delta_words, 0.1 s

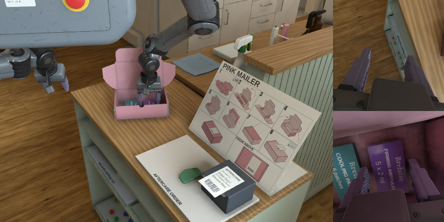R -69 765 1196, -2 99 17, 99 0 11, 64. L -400 615 1058, -4 87 50, 100 0 8, 56. Base. Camera 801, 0 56 83, 100 -1 0

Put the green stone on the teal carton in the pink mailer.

R right 1 up 48 near 1 tipaway 0 L right 0 B500500500
